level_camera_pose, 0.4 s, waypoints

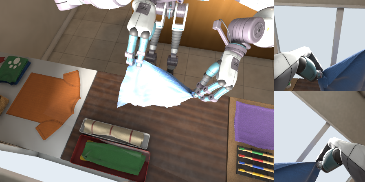R -27 429 316, -22 84 -49, -22 -54 -81, 0, tips 20 50 153, 30 62 155, 6 61 154. L 186 567 270, -60 76 -24, -5 27 96, 0, tips 20 -47 154, 28 -64 155, 6 -64 153. Base. Camera 1812, -6 89 45, 100 7 0
R493607329478584451478446419000t500500500i500500500m500500500 L546642317440576476495527596000t500500500i500500500m500500500 B500500500

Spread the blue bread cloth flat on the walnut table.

R496602328475583450478445420000t505530487i499480491m501490495 L539649320422559481487514598000t505468486i501523490m500506497
